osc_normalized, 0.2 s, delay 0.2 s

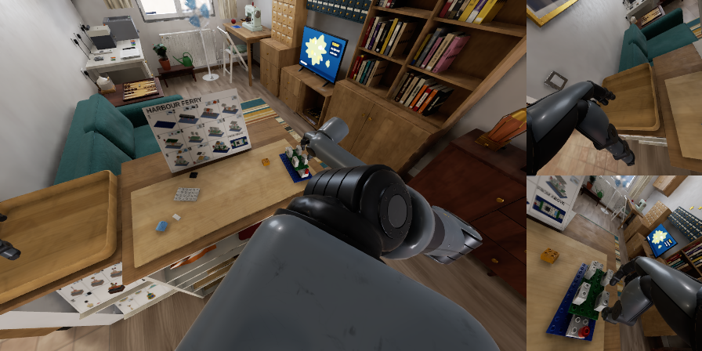R 229 -645 124, 2 -3 -100, 62 -79 3, 28, tips 17 16 123, 26 77 125, 6 44 75, -13 40 67. L 597 107 312, 0 0 -100, -100 0 0, 96, tips 17 13 122, 29 -106 123, 6 -107 125, -18 -107 121. Base. Head -58 51. Camera 91 -65 656, 34 -53 -78, -85 -53 0

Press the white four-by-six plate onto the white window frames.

[-0.003, 0.002, 0.006, 0.000, 0.000, 0.000, 0.42, 0.000, 0.000, 0.000, 0.000, 0.000, 0.000, 0.000, 0.000, 0.000, 0.000, 0.000, 0.000, 0.000, 0.000, 0.000, 0.000, 0.000, 0.000, -1.00, 0.000, 0.000, 0.000, 0.000, 0.000, 0.000, 0.000, 0.000, 0.000, 0.000, 0.000, 0.000, 0.000, 0.000, 0.000, 0.000, 0.000]
